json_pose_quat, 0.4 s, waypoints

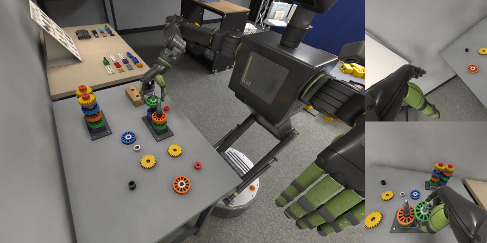R 454 -193 133, 12 39 -91, 95 -31 -1, 36, tips 15 11 124, 15 80 125, 6 44 67, -9 40 59, -20 39 54. L 417 325 309, 0 0 -100, -100 0 0, 96, tips 15 12 123, 21 -106 124, 4 -106 125, -13 -107 122, -28 -104 102. Base. Camera 669 310 565, -42 -57 -71, -84 53 7
{"right": {"position": [0.454, -0.193, 0.133], "rotation": [0.126, -0.793, -0.572, -0.167], "gripper": 0.036, "thumb": [0.015, 0.011, 0.124], "index": [0.015, 0.080, 0.125], "middle": [0.006, 0.044, 0.067], "ring": [-0.009, 0.040, 0.059], "little": [-0.020, 0.039, 0.054]}, "left": {"position": [0.417, 0.325, 0.309], "rotation": [0.002, 0.707, -0.708, 0.000], "gripper": 0.096, "thumb": [0.015, 0.012, 0.123], "index": [0.021, -0.106, 0.124], "middle": [0.004, -0.106, 0.125], "ring": [-0.013, -0.107, 0.122], "little": [-0.028, -0.104, 0.102]}, "base": [0.000, 0.000, 0.000]}

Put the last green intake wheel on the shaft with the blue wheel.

{"right": {"position": [0.455, -0.193, 0.109], "gripper": 0.021, "thumb": [0.015, 0.020, 0.124], "index": [0.015, 0.072, 0.125]}, "left": {"position": [0.417, 0.326, 0.309]}}
